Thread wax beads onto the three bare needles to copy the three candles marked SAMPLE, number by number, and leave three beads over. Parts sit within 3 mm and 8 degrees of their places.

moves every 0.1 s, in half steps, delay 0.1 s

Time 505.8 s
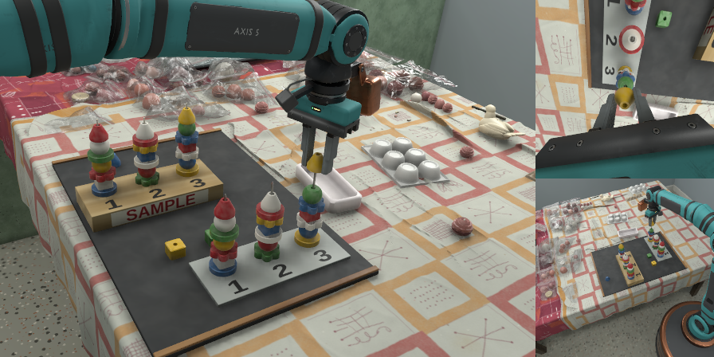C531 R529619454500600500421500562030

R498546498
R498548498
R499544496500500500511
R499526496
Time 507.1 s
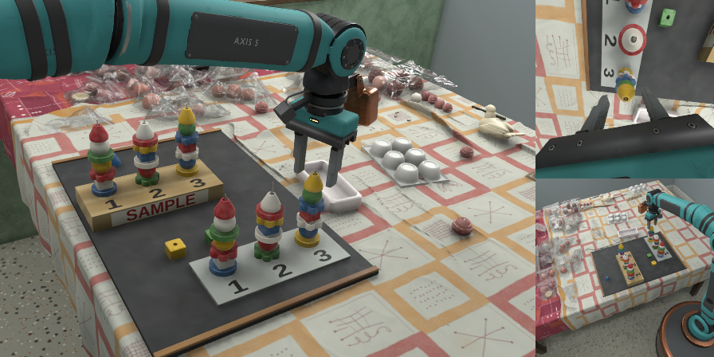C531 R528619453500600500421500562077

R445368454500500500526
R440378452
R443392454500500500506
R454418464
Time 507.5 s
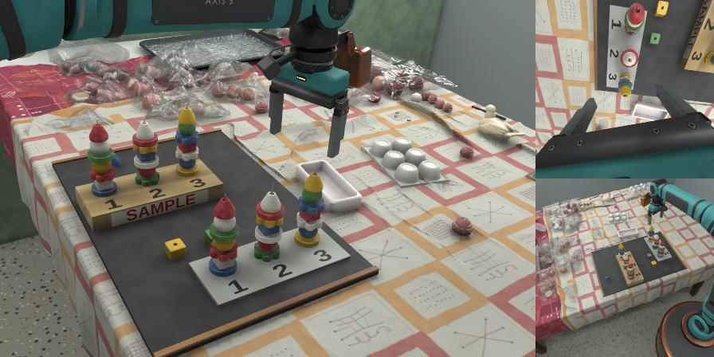C531 R519600446500600500421500562110

R468442472
R482466485
hold
hold
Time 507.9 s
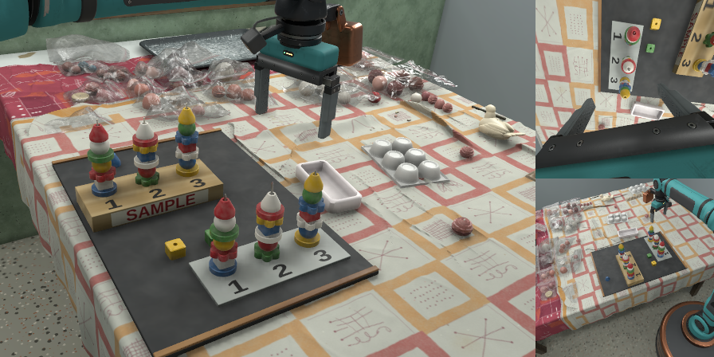C531 R515593443500600500421500562110

R497496496
hold
hold
hold
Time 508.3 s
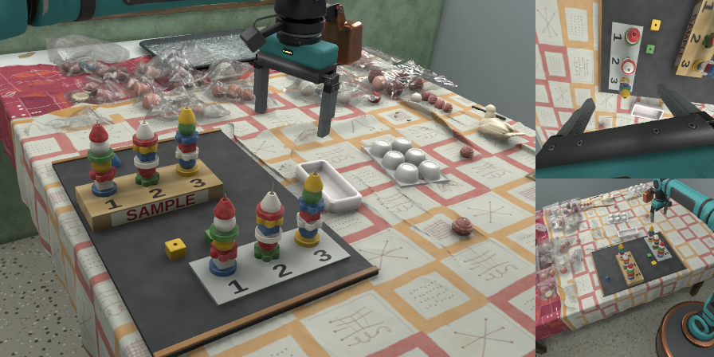C531 R515592443500600500421500562110

hold
hold
hold
hold
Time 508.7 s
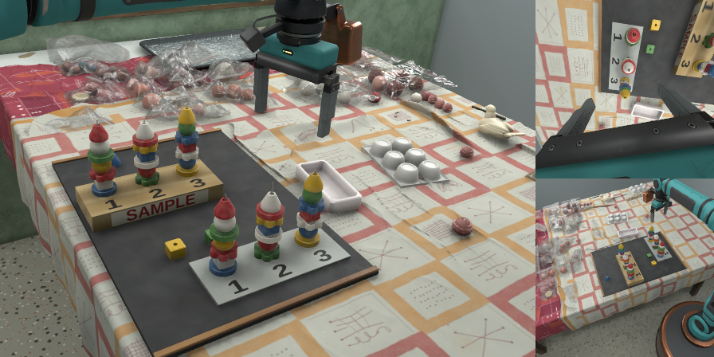C531 R515592443500600500421500562110

done
